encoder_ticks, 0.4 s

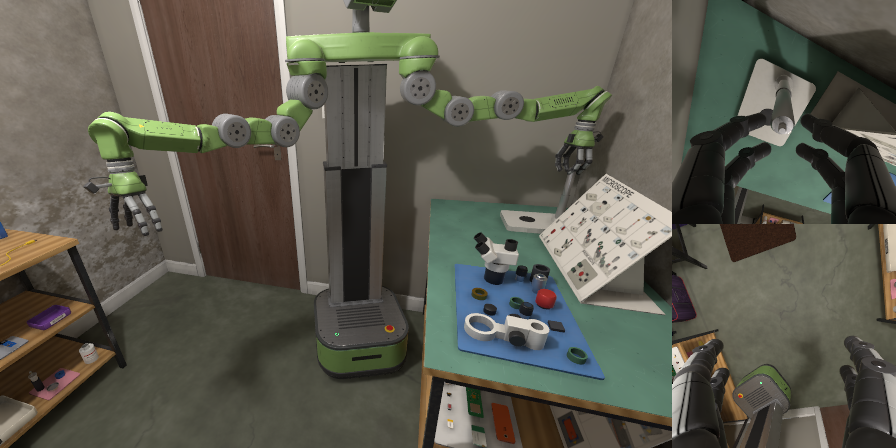R joints 58 45 40 18 145 123 -154, 432 -696 998, 15 2 -99, -58 -81 -10, 126, tips 18 -74 147, 18 74 147, -18 74 147, -18 -74 147. L joints 81 61 22 15 135 128 -125, 181 796 1006, 0 -7 -100, 100 3 0, 36, tips 19 25 146, 18 -27 146, -18 -22 145, -18 22 146. Torso joints 729. Base. Camera 1266 -223 1348, -90 9 -42, 11 99 -3
2710,2556,2503,2253,3701,3449,301,126,18,-74,147,18,74,147,-18,74,147,-18,-74,147,2968,2741,2302,2218,3581,3508,628,36,19,25,146,18,-27,146,-18,-22,145,-18,22,146,729,0,0,2048

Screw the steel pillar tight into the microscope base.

2710,2556,2503,2254,3701,3449,301,126,18,-74,147,18,74,147,-18,74,147,-18,-74,147,2970,2748,2201,2362,3594,3545,1232,36,19,25,146,18,-27,146,-18,-26,146,-18,26,147,729,0,0,2048
